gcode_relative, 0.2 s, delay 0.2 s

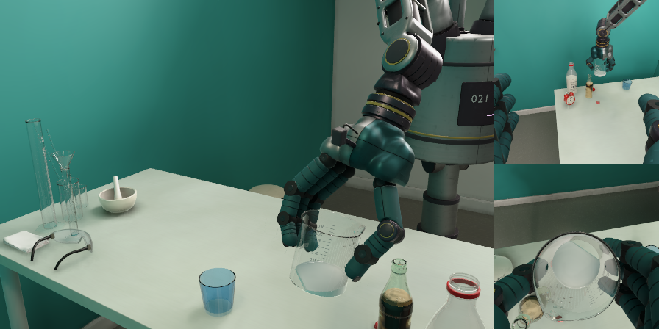R 825 -735 1086, 19 -47 -86, -83 -55 12, 95, tips 0 -63 232, 37 50 234, 0 61 234, -37 52 234. L 576 -16 1329, 54 -82 -16, -84 -55 -2, 202, tips 0 120 232, 37 -117 234, 0 -117 234, -37 -117 234. Camera 1538 -989 1484, -94 16 -31, 17 98 -2

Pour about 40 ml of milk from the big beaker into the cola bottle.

T1 G91 G1 X-3.3 Y-4.0 Z-2.9 A3.0 B0.1 C-0.5 S80.2
